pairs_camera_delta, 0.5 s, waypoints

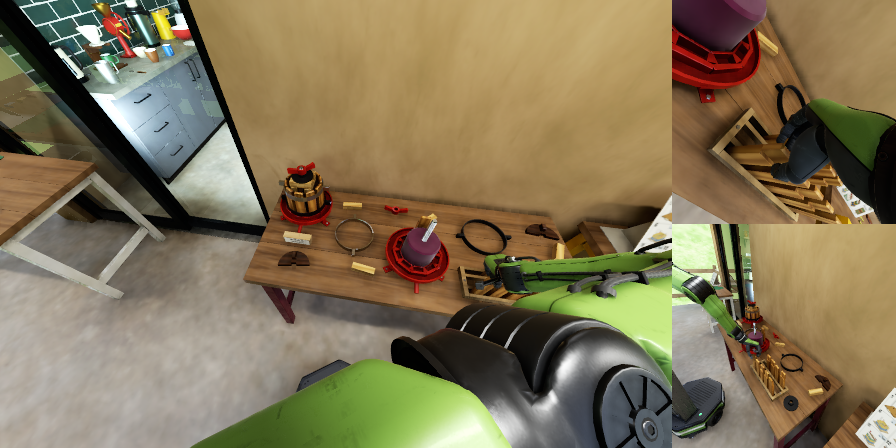R 525 182 745, 42 66 63, 14 -73 67, 28, tips 15 25 124, 24 69 125, 6 68 125, -10 40 66. Base. Head -23 53. Camera 843, 0 -61 -80

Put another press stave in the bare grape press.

position x=+0 y=+0 z=+1 rotation rx=+0.1 ry=-0.1 rz=+0.1 grip=-10 thumb thumb_x=+0 thumb_y=+6 thumb_z=+0 index index_x=+0 index_y=-5 index_z=+0 middle middle_x=+0 middle_y=-5 middle_z=+0 ring ring_x=+0 ring_y=+0 ring_z=-1 | base forward=+0 left=+0 turn_left=+0.0 | head pan=+0.1 tilt=+0.0
